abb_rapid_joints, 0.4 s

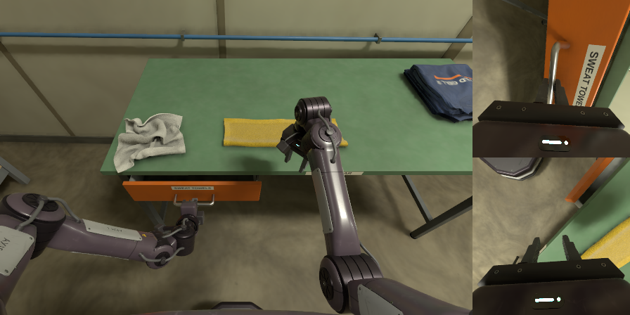R joints 23 -3 -3 87 -5 -110 54, 557 -181 887, 0 0 -100, 71 70 0, 44. L joints 52 29 -128 78 34 -52 8, 517 152 692, 82 1 -57, 57 1 82, 12. Torso joints 760. Base. Head 0 52. Camera 133 1 1463, 61 0 -79, 0 -100 0
T_ROB_R: MoveAbsJ [23.3,-3.0,-3.0,86.7,-5.2,-109.8,54.0], vmax, fine, tool0;
T_ROB_R: g_MoveTo 44.3;
T_ROB_L: MoveAbsJ [52.3,29.4,-128.3,78.5,34.0,-52.1,7.8], vmax, fine, tool0;
T_ROB_L: g_MoveTo 11.8;
Set_torso [759.7];
Set_base [0.0,0.0,0.0];
Set_head [0.0,51.9];

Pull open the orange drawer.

T_ROB_R: MoveAbsJ [23.2,-3.0,-3.0,86.9,-5.2,-109.8,54.0], vmax, fine, tool0;
T_ROB_L: MoveAbsJ [51.4,29.4,-133.4,82.6,42.7,-56.1,3.6], vmax, fine, tool0;
T_ROB_L: g_MoveTo 0.0;
Set_base [0.1,-0.1,0.0];
